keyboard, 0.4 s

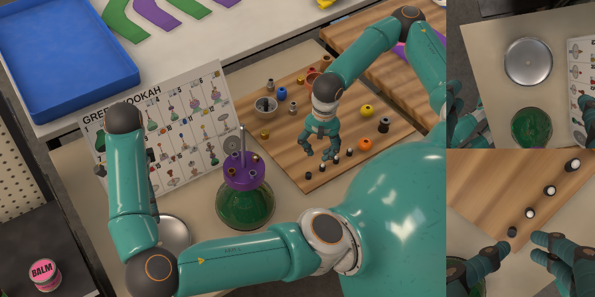R 199 1123 925, -2 100 -2, 97 1 -25, 22, tips 0 -20 145, 12 19 147, -12 18 146. L -228 958 690, -1 100 0, -31 -1 95, 126, tips 0 75 145, 12 -74 147, -12 -74 147. Base. Camera 1231, -4 76 65, 100 5 0

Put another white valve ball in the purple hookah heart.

R> d18 f22 w8 i1 q6 l1 x1
